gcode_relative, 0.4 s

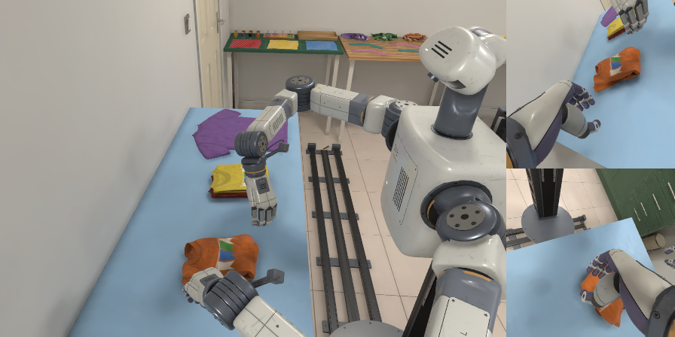R 451 -119 116, 17 -27 -95, -50 80 -32, 39, tips 15 20 124, 21 74 126, 4 74 125, -13 75 121, -27 76 110. L 539 215 131, 7 -12 -99, -53 84 -14, 33, tips 14 -23 124, 21 -71 125, 4 -71 125, -13 -72 122, -28 -73 109. Base. Camera 424 711 816, 5 -83 -55, -100 -7 1

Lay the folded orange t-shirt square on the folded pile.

T1 G91 G1 X6.3 Y-16.6 Z1.2 A4.6 B2.9 C-12.7 S39.2
T2 G91 G1 X0.0 Y0.0 Z0.0 A0.0 B0.0 C0.0 S33.2
